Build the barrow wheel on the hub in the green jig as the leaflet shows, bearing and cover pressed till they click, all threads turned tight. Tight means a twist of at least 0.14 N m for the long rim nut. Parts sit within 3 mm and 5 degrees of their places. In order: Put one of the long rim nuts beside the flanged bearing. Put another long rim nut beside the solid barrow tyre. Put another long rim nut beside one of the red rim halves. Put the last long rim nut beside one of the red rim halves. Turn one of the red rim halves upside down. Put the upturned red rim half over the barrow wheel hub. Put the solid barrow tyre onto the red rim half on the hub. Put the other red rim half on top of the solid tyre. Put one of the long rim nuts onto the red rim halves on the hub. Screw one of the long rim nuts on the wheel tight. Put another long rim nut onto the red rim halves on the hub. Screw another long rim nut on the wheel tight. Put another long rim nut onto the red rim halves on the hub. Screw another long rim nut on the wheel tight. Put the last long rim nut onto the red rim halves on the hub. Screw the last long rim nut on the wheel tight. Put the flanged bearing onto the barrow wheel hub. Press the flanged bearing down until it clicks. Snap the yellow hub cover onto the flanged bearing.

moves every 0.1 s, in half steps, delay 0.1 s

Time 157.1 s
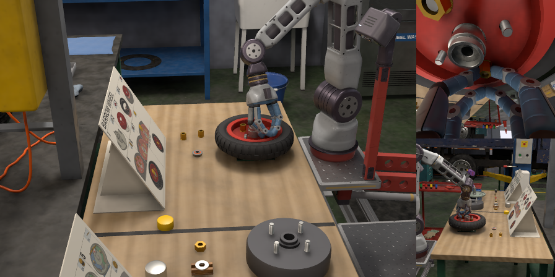C527 R541694632519589458591500541011t517487646i518514646m482504645r482495645e602587689

hold
Rt501521490i499470485m500473483r500527484
Rt500507497i500489496m500490495r500510495
Rt500499500i500500501m500500501r500500501
Ri500501500m500501500r500499500
hold
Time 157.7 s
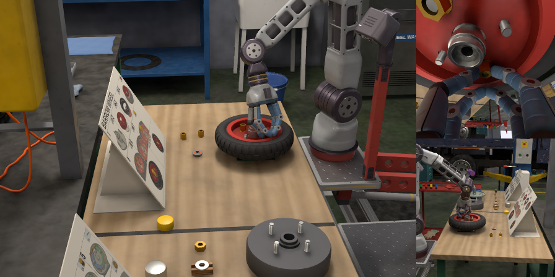C527 R541694632519589458591500541014t517485647i518515647m482506646r482493646e602587689

Rt500500499i500500499m500500499r500500499
Rt500497499i500501499m500502499r500498499
Rt501494500i500504499m500507500r500493500
Rt501494500i500505499m500511500r500490500
Rt501497501i500504500m500510501r500491501
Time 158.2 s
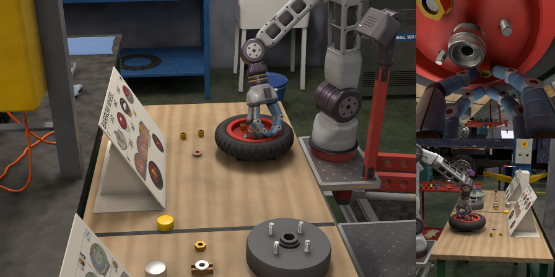C527 R541694632519589458591500541022t517481646i518518646m482510646r482489645e603587689

Rt501501500i500501501
Ri500498501r500497501
Rm500502500
Rt500501500
Rm500501500
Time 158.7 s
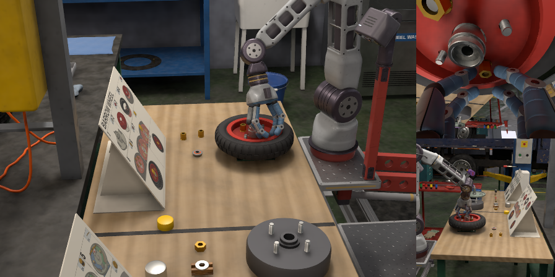C527 R541694632519589458591500541023t518480646i518519647m482518646r482482646e603587689

R500496500
R501472498
R497450503499498502500t500498500i500502500m500502500r500497500
R473448521503484503500t500495500i500505500m500505500r500495500
